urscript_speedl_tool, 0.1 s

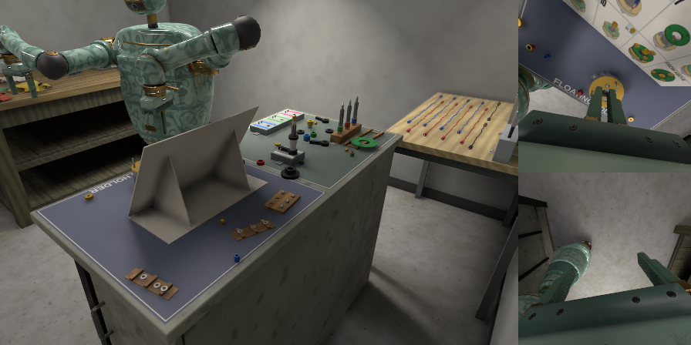R -954 354 1372, 0 100 0, -91 0 41, 110. L -312 390 1026, 1 100 1, -26 1 -97, 10. Base. Camera 578, 0 46 89, 100 0 0

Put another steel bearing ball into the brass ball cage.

speedl(in_tool([0.000, 0.000, 0.000, 0.00, 0.00, 0.00]), a=5) # right
rq_move(0) # right
speedl(in_tool([-0.119, -0.002, 0.097, 0.00, -0.01, 0.74]), a=5) # left
rq_move(255) # left
set_base([0.000, 0.000, 0.00])
